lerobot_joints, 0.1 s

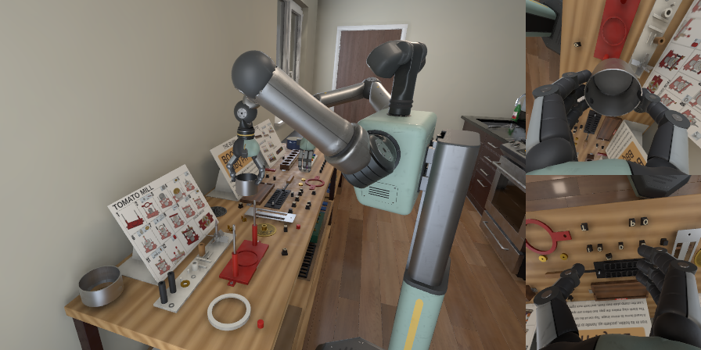R joints 127 51 -129 111 -73 17 40, 493 -315 196, 0 1 -100, -26 97 1, 78, tips 0 -53 145, 23 42 146, 0 42 146, -23 42 146. L joints 137 36 -124 114 -72 32 12, 481 199 295, 0 0 -100, 86 50 0, 73, tips 0 45 145, 23 -39 146, 0 -45 147, -23 -38 147. Torso joints 810. Base. Camera -103 954 676, 53 -77 -36, -83 -56 1
{"right_j1.pos": 126.8, "right_j2.pos": 51.4, "right_j3.pos": -128.9, "right_j4.pos": 111.4, "right_j5.pos": -73.4, "right_j6.pos": 17.2, "right_j7.pos": 40.1, "right_grip.pos": 62, "right_thumb_x.pos": 0.0, "right_thumb_y.pos": -52.9, "right_thumb_z.pos": 144.9, "right_index_x.pos": 23.0, "right_index_y.pos": 42.4, "right_index_z.pos": 146.4, "right_middle_x.pos": 0.0, "right_middle_y.pos": 42.4, "right_middle_z.pos": 146.4, "right_ring_x.pos": -23.0, "right_ring_y.pos": 42.4, "right_ring_z.pos": 146.4, "left_j1.pos": 137.4, "left_j2.pos": 35.6, "left_j3.pos": -124.1, "left_j4.pos": 113.5, "left_j5.pos": -71.9, "left_j6.pos": 32.5, "left_j7.pos": 11.9, "left_grip.pos": 58, "left_thumb_x.pos": 0.0, "left_thumb_y.pos": 45.4, "left_thumb_z.pos": 144.9, "left_index_x.pos": 23.0, "left_index_y.pos": -38.7, "left_index_z.pos": 146.5, "left_middle_x.pos": 0.0, "left_middle_y.pos": -45.1, "left_middle_z.pos": 146.5, "left_ring_x.pos": -23.0, "left_ring_y.pos": -38.4, "left_ring_z.pos": 146.5, "t1.pos": 809.6, "forward.pos": 0.0, "left.pos": 0.0, "turn_left.pos": 0.0}

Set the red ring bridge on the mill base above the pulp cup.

{"right_j1.pos": 125.7, "right_j2.pos": 53.6, "right_j3.pos": -131.2, "right_j4.pos": 108.8, "right_j5.pos": -72.4, "right_j6.pos": 15.7, "right_j7.pos": 34.9, "right_grip.pos": 46, "right_thumb_x.pos": 0.0, "right_thumb_y.pos": -42.9, "right_thumb_z.pos": 144.9, "right_index_x.pos": 23.0, "right_index_y.pos": 30.4, "right_index_z.pos": 146.4, "right_middle_x.pos": 0.0, "right_middle_y.pos": 30.4, "right_middle_z.pos": 146.4, "right_ring_x.pos": -23.0, "right_ring_y.pos": 30.4, "right_ring_z.pos": 146.4, "left_j1.pos": 139.2, "left_j2.pos": 41.0, "left_j3.pos": -126.0, "left_j4.pos": 118.5, "left_j5.pos": -73.0, "left_j6.pos": 30.8, "left_j7.pos": 10.7, "left_grip.pos": 46, "left_thumb_x.pos": 0.0, "left_thumb_y.pos": 10.8, "left_thumb_z.pos": 137.0, "left_index_x.pos": 23.0, "left_index_y.pos": -19.7, "left_index_z.pos": 143.5, "left_middle_x.pos": 0.0, "left_middle_y.pos": -19.7, "left_middle_z.pos": 142.7, "left_ring_x.pos": -23.0, "left_ring_y.pos": -19.3, "left_ring_z.pos": 143.6, "t1.pos": 810.3, "forward.pos": -0.1, "left.pos": 0.2, "turn_left.pos": 0.0}
